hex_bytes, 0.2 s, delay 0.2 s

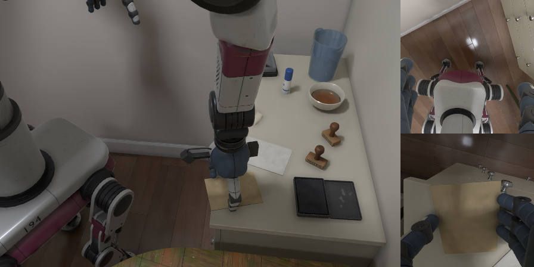R 43 677 490, 0 100 0, -18 0 98, 74, tips 0 -46 145, 23 45 146, 0 46 146, -23 45 146. L -246 501 959, 0 100 0, 81 0 -59, 126, tips 0 76 145, 23 -74 147, 0 -74 147, -23 -74 147. Camera 694, -2 72 70, 100 3 0

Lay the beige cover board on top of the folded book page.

8B976980180B802664720800800800800800800800800800800800800800800800800800800000800800800800800800800800800800800800
